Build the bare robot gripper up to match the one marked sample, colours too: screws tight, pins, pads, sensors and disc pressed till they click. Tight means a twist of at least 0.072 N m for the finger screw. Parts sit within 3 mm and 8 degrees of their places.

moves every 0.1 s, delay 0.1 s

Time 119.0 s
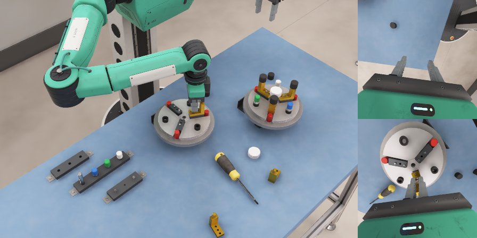C548 R514754485500600501492499600008e423707464 L580735582500600500434500575056e626679663

R499503501
R499504501
R499504501
R500504501
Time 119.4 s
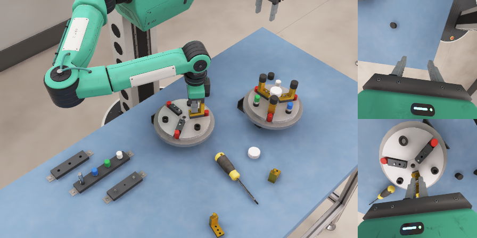C548 R514756485500600501492499600008e423708464 L580735582500600500434500575056e626679663

R500503501
R499502501
hold
hold
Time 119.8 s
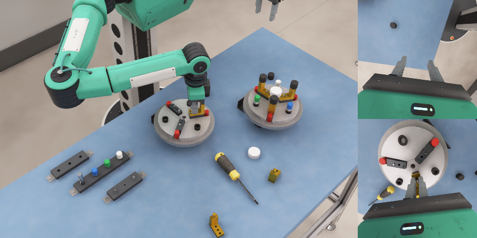C548 R514757485500600500492500600008e423708464 L580735582500600500434500575056e626679663

R499500501
R499499501500500500512
hold
hold
hold
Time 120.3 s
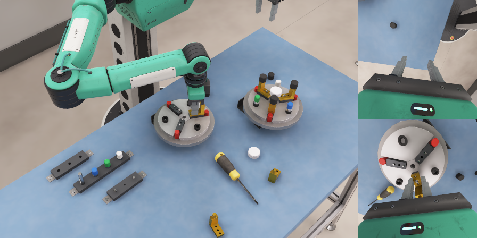C548 R514757485500600500492500600020e423708464 L580735582500600500434500575056e626679663

hold
R500494500
R499487500
R499476501
R499468501
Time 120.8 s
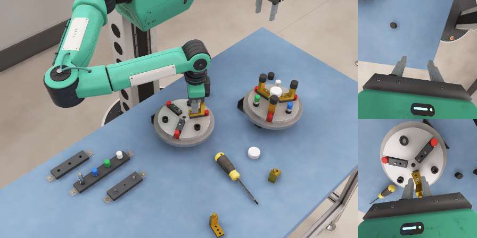C548 R514753485500600500492500600020e423707464 L580735582500600500434500575056e626679663

R500467501
R499472501
R499480501
R499488501
